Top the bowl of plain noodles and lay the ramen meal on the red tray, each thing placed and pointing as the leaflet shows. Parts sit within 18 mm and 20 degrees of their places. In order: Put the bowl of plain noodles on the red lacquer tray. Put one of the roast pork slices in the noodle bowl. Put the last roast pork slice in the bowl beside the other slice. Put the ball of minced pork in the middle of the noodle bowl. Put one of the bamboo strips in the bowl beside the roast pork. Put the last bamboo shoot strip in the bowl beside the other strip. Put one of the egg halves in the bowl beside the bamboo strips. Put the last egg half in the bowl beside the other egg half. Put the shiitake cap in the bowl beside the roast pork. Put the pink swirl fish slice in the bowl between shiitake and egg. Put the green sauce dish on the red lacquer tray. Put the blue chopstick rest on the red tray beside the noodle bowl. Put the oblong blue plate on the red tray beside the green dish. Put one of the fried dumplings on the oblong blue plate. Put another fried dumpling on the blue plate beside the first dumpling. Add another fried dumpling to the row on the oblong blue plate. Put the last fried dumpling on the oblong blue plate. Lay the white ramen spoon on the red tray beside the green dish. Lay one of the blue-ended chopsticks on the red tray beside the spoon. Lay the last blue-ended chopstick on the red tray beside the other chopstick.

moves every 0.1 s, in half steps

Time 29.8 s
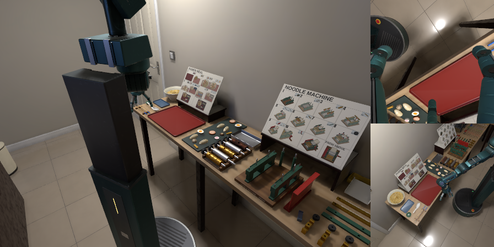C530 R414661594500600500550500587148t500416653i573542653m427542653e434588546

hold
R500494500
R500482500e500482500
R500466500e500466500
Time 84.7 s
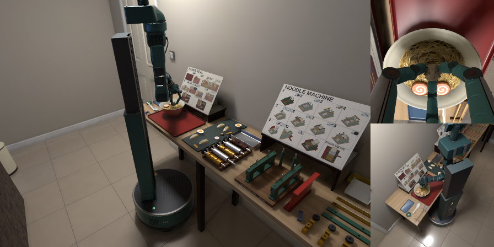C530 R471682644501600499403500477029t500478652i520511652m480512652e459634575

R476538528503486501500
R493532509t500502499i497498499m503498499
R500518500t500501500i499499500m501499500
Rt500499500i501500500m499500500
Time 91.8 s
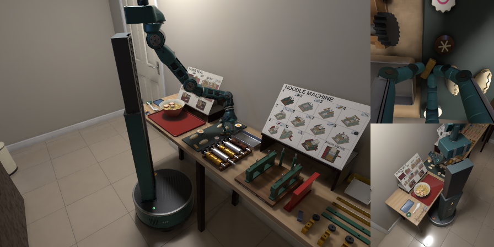C530 R569704565500600500481500598013t500475652i509505652m493504652e505620582

Ri496498500m504498500
Ri496498500
Rt500502499i497498498m503498498
Rt500505499i495497497m506497497
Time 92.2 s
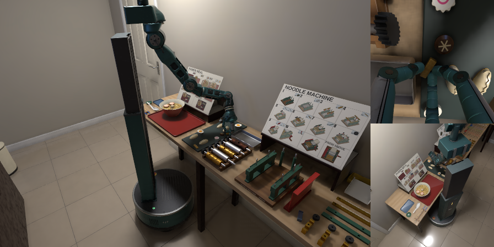C530 R569704565500600500480500598010t500475652i507504653m494504653e505621582

hold
Ri495497497
hold
hold
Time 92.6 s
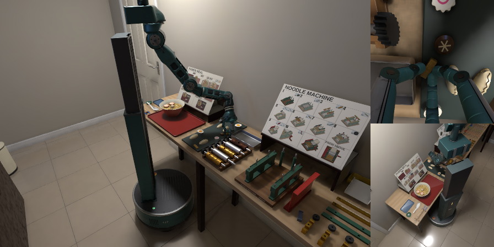C530 R569704565500600500480500598009t500477652i507504652m494503653e505621582

R488482502500506500500
R473458508500514500500
R442454516499534498500m506497497
R416462521501554496500t500503499
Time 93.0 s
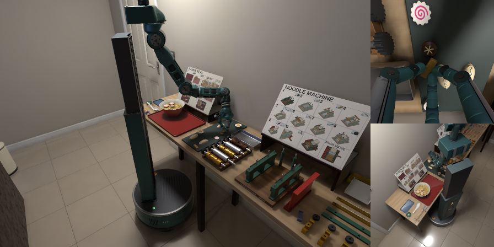C530 R561697567502600500498500600009t500477652i507504652m494503653e497625583

R425470527506568481500
R449476529509574467500
R476480528515574459500i494497497
R492482526522572454500
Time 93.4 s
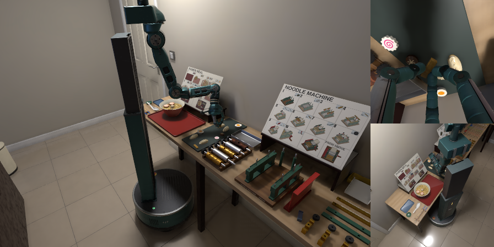C530 R552692572524597501542489590009t500477652i507504652m494503653e481632584

R495484527528574458500
R485484531535576466500
R476486534537576474500
R467488537540578481500
